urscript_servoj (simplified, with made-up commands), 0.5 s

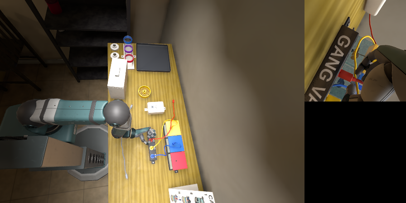R joints 94 69 121 -88 -77, -10 -527 864, -64 -71 -29, 73 -68 6, 14, tips 18 27 107, 17 68 108, 6 43 73. Torso joints 718. Base. Camera -141 -382 1818, 39 -14 -91, -4 -99 14
servoj([1.6481, 1.2027, 2.1095, -1.5437, -1.3362])
rq_move(219)
set_thumb([0.018, 0.027, 0.107])
set_index([0.017, 0.068, 0.108])
set_middle([0.006, 0.043, 0.073])
set_torso([0.718])
set_base([0.000, 0.000, 0.0000])

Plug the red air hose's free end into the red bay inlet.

servoj([1.6350, 1.1847, 2.1491, -1.5586, -1.3346])
rq_move(215)
set_thumb([0.018, 0.026, 0.106])
set_middle([0.007, 0.043, 0.074])
set_base([0.000, 0.000, 0.0006])
